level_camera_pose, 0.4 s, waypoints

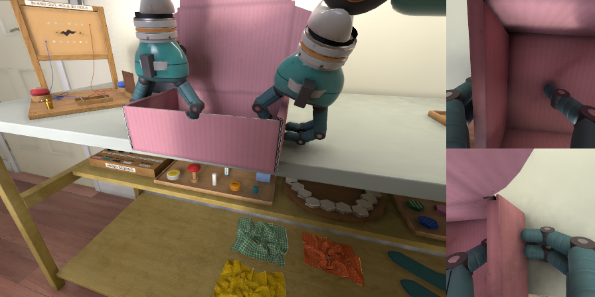R 107 139 358, -9 87 48, 92 26 -30, 7, tips 0 -14 129, 12 8 129, -12 11 130. L -100 134 384, -1 99 15, 95 5 -30, 64, tips 0 41 145, 12 -40 147, -12 -40 146. Base. Head 17 25. Camera 936, 0 43 90, 100 0 0
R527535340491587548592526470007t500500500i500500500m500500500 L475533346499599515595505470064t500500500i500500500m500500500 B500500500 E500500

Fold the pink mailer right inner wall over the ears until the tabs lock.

R528534341512584553595505470000t500507496i500496498m500493497 L474535346497599515595507470065t500500501i500501500 E499500
